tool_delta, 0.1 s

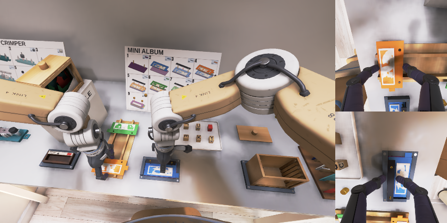R -12 579 224, -3 100 1, -10 0 -100, 22, tips 0 -20 146, 0 19 147. L -221 582 211, 0 100 0, 10 0 100, 52, tips 0 34 146, 0 -34 147. Base. Camera 609, 0 77 63, 100 0 0

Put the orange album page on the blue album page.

R501500496500500500501t500500500i500501500 L500500496500500500485t500495499i500507498 B500500500
